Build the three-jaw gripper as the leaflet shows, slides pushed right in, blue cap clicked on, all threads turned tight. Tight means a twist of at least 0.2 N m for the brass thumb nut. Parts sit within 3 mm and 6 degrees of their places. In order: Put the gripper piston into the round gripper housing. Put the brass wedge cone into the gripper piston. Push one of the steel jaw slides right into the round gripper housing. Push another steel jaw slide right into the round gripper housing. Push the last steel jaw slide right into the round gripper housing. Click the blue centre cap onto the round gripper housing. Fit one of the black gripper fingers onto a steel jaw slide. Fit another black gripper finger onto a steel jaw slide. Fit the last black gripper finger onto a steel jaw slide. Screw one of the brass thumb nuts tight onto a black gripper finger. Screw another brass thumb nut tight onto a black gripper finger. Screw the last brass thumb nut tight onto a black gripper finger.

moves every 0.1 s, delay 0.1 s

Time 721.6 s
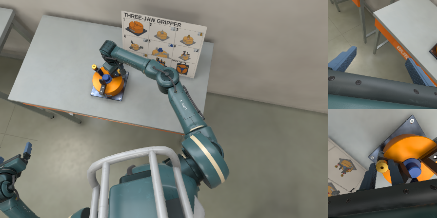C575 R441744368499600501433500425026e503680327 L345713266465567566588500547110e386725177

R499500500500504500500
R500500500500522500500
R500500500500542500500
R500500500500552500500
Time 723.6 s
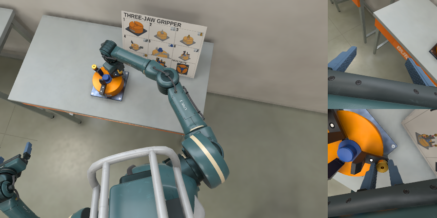C575 R441745368499600500574500567025e503681326 L345713266465567566588500547110e386725177

R499500500501554500500
R499500500500554500500
R500500500500554500500
R499500500500554500500
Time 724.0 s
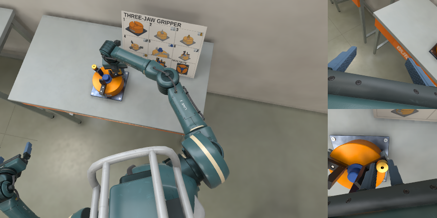C575 R441745368500600500600500495025e503681326 L345713266465567566588500547110e386725177

R499500500500555500500
R499500500500555500500
R499500500500551500500
R500500501500534500500
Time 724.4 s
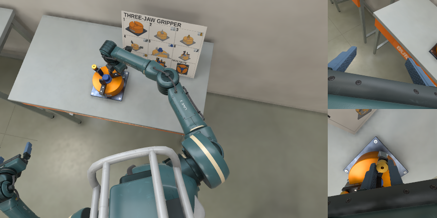C575 R441745368500600500568500427026e503681326 L345713266465567566588500547110e386725177

R500500501500514500500
hold
hold
R500500500501507500500
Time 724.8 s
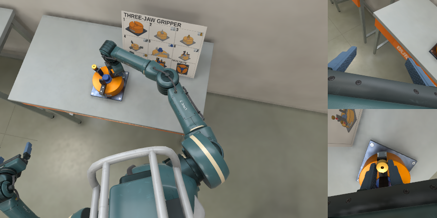C575 R441745368500600500543500410025e503681326 L345713266465567566588500547110e386725177

R500500500501514500500
R500500501500511500500
hold
hold
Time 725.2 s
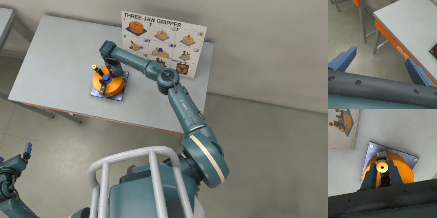C575 R441745368500600500532501405025e503681326 L345713266465567566588500547110e386725177

R500500500500501500510
R500500500500501500509
hold
hold
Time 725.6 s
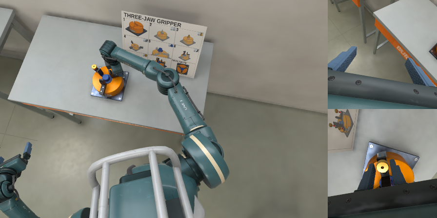C575 R441745368500600500531500405034e503681326 L345713266465567566588500547110e386725177

R500500500500497500500
R500500500500478500500
R500499500500457500500
R500498500500446500500
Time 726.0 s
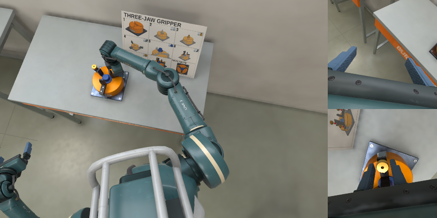C575 R441745368500600500542500409034e503681326 L345713266465567566588500547110e386725177

R500498500500444500500
R500498500500443500500
R500498500500444500500
R500498500500444500500
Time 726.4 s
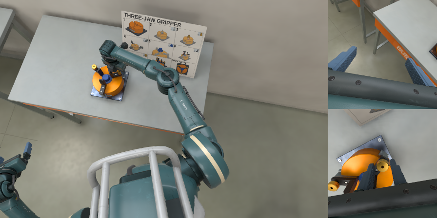C575 R441744368500600501595501468034e503680326 L345713266465567566588500547110e386725177

R500498500500444500500
R500498500500444500500
R500498500500445500500
R500498500500444500500
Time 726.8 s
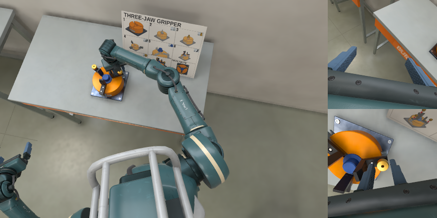C575 R441743368499600501589500546034e504680327 L345713266465567566588500547110e386725177

R500498500500448500500
R500499500500466500500
R500499500500487500500
hold
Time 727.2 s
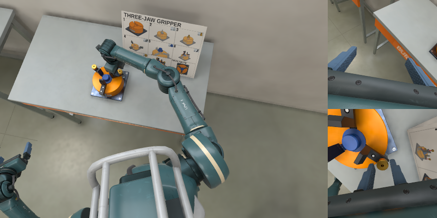C575 R441742368499600501539500592034e504679327 L345713266465567566588500547110e386725177

hold
R503489500500499500512
R509481500500497500500
R526487500500492500500
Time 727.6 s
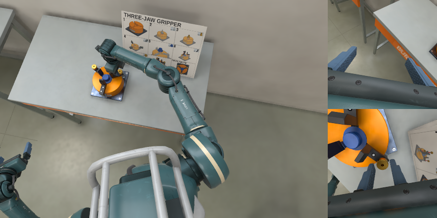C575 R441741368500600501537500593034e505678327 L345713266465567566588500547110e386725177

R543502499499486500500
R553512499499483500500
R554515498499483500500
R553516498499483499500
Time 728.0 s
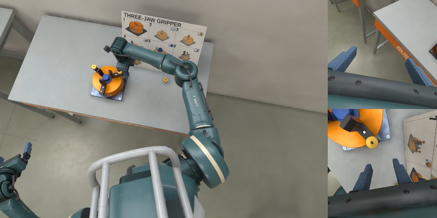C575 R456739368499600501520500598046e523678332 L345713266465567566588500547110e386725177

R553516498500482499500
R554517498500482500500
R553516498499483500500
R551515499499484499500
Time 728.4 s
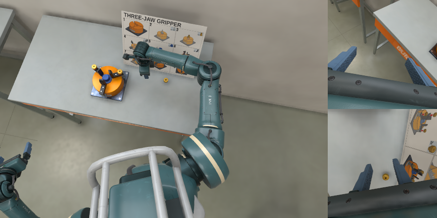C575 R479746366499600501494499600046e545679332 L345713266465567566588500547110e386725177

R547514499500484499500
R538511499500488500500
R526507499499492500500
R512504499499496500500
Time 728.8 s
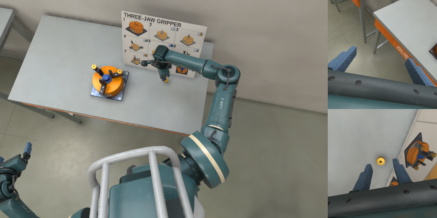C575 R498752366500600501472499596046e561680327 L345713266465567566588500547110e386725177

R504502499
R500500500
hold
hold
hold
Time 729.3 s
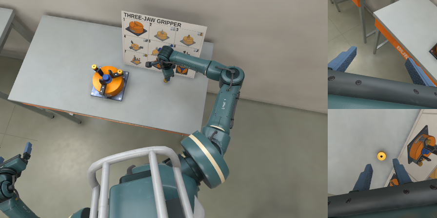C575 R501753365500600500469500595046e563680326 L345713266465567566588500547110e386725177

R500511499
R500523499
R500529498
R499527499e492506502
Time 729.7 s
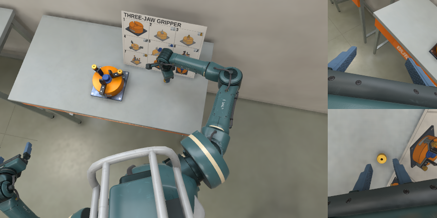C575 R501759365500600500469500595046e563682327 L345713266465567566588500547110e386725177

R499522499e494505501
R500517500
R501510500
R500504500
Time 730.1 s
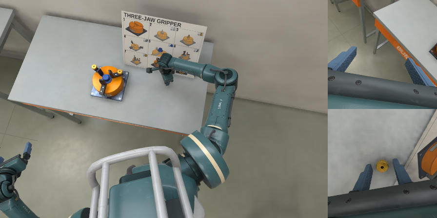C575 R501768365500600500469500595046e560685327 L345713266465567566588500547110e386725177

hold
hold
R500500500500500500460
R500500500500500500460
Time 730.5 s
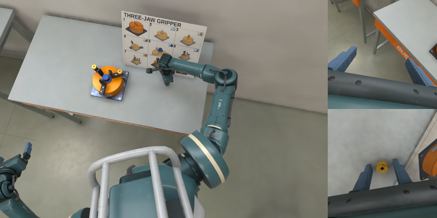C575 R501768365500600500469500595046e560685327 L345713266465567566588500547110e386725177

R500499500500500500460
R500499500500500500467
hold
hold
